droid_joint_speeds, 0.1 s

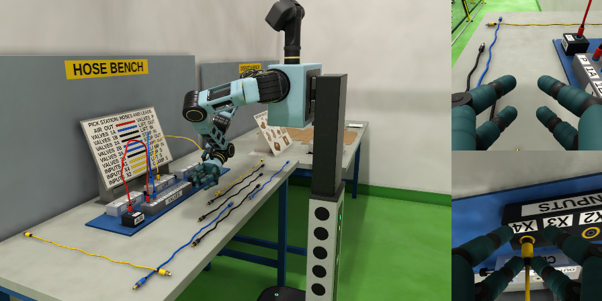R joints 91 16 -126 100 59 -59 19, 470 -59 82, 36 -6 -93, 17 99 0, 28, tips 19 -20 132, 19 24 131, -19 11 132, -19 -10 132. L joints 80 11 -135 98 75 -113 -84, 335 260 103, 4 92 -39, 100 -4 0, 20, tips 19 18 131, 19 -18 131, -19 -18 131, -19 18 131. Torso joints 838. Base. Camera -333 1390 574, 43 -87 -25, -90 -44 -2

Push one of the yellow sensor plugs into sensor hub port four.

[0.03, 0.02, 0.01, 0.07, 0.00, -0.03, 0.03, 0.81, 0.000, 0.000, 0.000, 0.000, -0.013, 0.000, 0.000, 0.000, 0.000, 0.000, 0.000, 0.000, 0.00, 0.00, 0.00, 0.00, 0.00, 0.00, 0.00, 0.82, 0.000, 0.000, 0.000, 0.000, 0.000, 0.000, 0.000, 0.000, 0.000, 0.000, 0.000, 0.000, 0.000, 0.000, 0.000, 0.00]
